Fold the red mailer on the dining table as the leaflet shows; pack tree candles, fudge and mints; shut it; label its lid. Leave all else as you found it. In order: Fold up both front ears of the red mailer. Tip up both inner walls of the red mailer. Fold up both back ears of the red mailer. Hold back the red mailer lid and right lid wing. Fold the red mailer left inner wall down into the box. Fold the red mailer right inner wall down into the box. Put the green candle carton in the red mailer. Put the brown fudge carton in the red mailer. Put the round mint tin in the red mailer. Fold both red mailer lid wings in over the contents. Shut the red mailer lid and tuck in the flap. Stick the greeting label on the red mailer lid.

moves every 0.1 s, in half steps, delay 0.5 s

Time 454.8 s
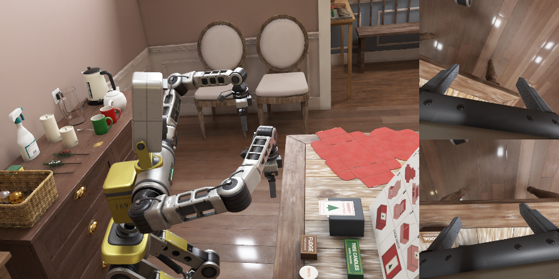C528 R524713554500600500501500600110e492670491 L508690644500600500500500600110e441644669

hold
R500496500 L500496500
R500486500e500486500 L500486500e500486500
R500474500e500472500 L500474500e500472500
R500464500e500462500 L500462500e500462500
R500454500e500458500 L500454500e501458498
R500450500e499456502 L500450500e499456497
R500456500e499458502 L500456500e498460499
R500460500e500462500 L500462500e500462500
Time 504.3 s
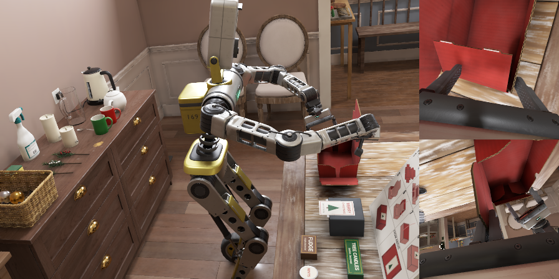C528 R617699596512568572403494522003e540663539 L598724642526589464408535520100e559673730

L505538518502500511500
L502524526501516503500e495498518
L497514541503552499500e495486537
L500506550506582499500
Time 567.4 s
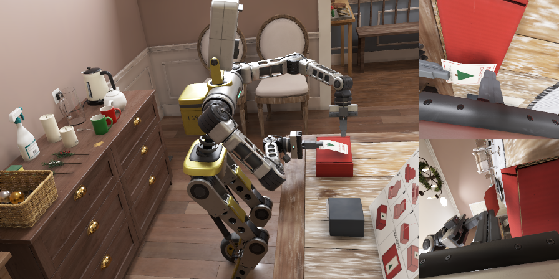C528 R587712618597500475500600500000e526704560 L609707620492594467597500476000e576649700

R498534499 L496524481
R497532501 L491548466
R497520501 L491562470
L497564483
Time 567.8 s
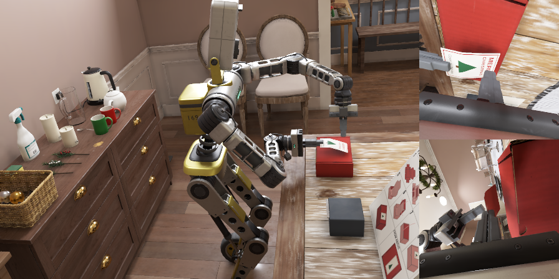C528 R588713621597500476500600500000e527705563 L609707620492594467597500476000e576649700

L499546494
L498526499
L500510500500500500500
hold
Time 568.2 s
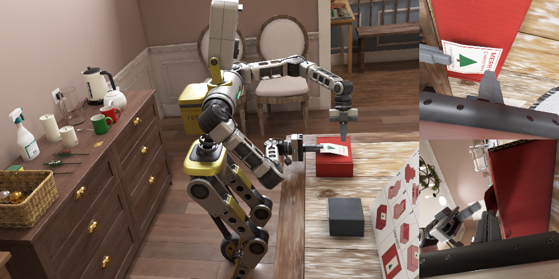C528 R588719621597500476500600500000e525707564 L608713616492594467597500476000e576652696

hold
R500498500500500500510
R500496500
hold
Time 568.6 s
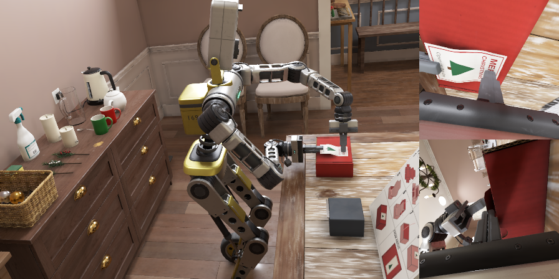C528 R588720621597500476500600500000e524707564 L607722614492594467597500476000e576658694

R497504501
R480504506
R458504506
R446498484e457524479
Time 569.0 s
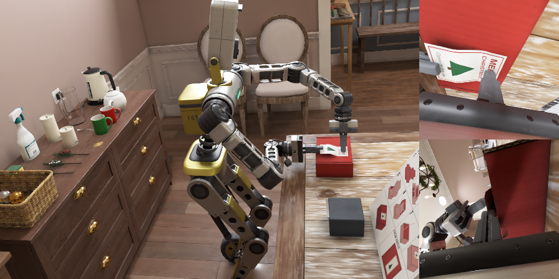C528 R588719621597499476501600500009e525707564 L607722614492594467597500476000e576658694

R450488453e439524450 L500506500
R455480423 L500496500
R459472402 L492484502
R465466393 L466480509
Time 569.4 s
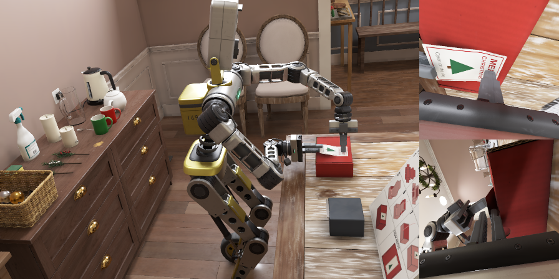C528 R586719621597500476500600500010e524707564 L607722614492594467597500476000e576658694

R469462394501500498540e462450398 L442490515
R474460394501502498540e458438400 L458512513
R476464391500502500540e446428404 L482528505
R478468388498500499540e435416409 L496524499
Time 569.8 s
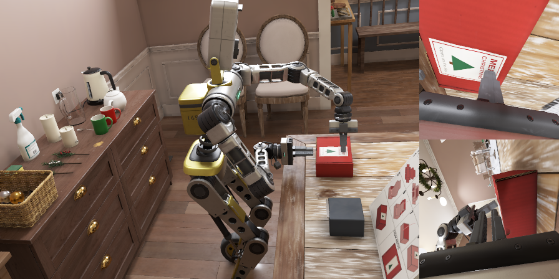C528 R575717612597500476500600500010e514710554 L607722614492594467597500476000e576658694

R480474396498500499540e432414422 L500506500
R490486436500502500540 L497490501
R497496479500502500540 L492476502
R500500500500500500512 L468474508
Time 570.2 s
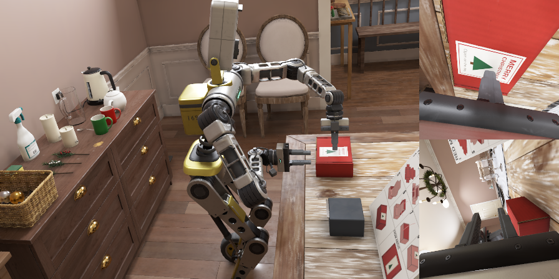C528 R568709588597500476500600501048e504700530 L598721616492594467597500476000e576656700

L442488515e496484528
L456516512e496498521
L483536503e499512502
L497530501
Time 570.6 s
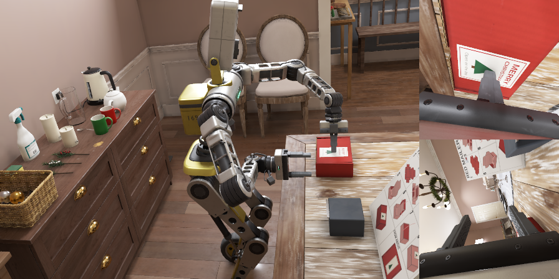C528 R564703568597500476500600500088e492683514 L598722616492594467597500476000e576657700

L502502504500500500540
L511468519500500500540
L523432541500500500540
L535434571500500500540
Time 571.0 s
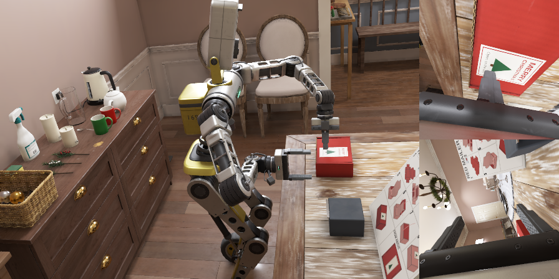C528 R564703568597500476500600500100e491683514 L589720618492594467597499476000e575655705

L544462596500500500540
R500500500 L552476606500500500520e474486569
L554476607
L552474606
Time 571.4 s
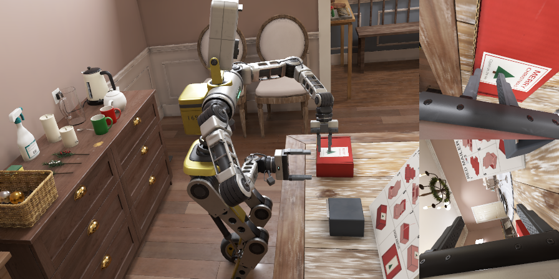C528 R564703568597500476500600500100e492683514 L589723619492594467597500476030e574655707

L554476607
L554476607
L548476598e480490527
L528486559
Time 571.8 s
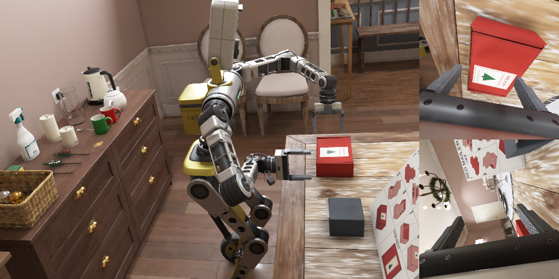C528 R564703568597500476500600500100e492683514 L599710640492594467597500476100e569650721

L510496518
hold
hold
R500500500
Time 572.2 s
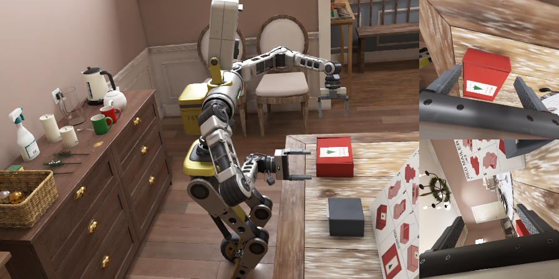C528 R564703568597500476500600500100e491683514 L611704664492594467597500476100e563649732

hold
L500500500
hold
hold
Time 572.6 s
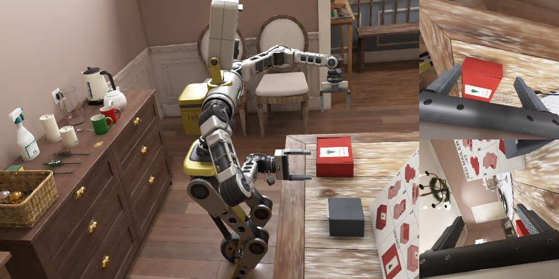C528 R564703568597500476500600500100e491683514 L614702672492594467597500476100e561648734

hold
hold
hold
hold
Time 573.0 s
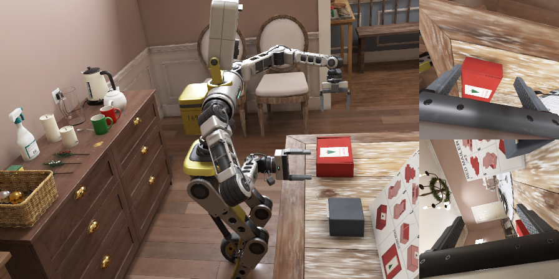C528 R564703568597500476500600500100e491683514 L614702671492594467597500476100e561648734

hold
hold
hold
hold
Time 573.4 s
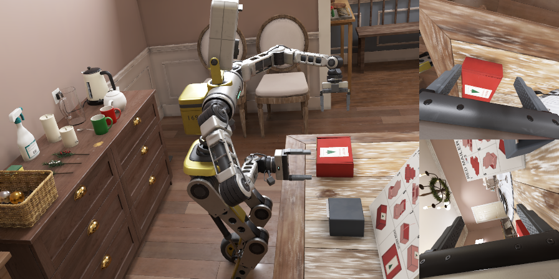C528 R564703568597500476500600500100e491683514 L614702671492594467597500476100e561648734

done
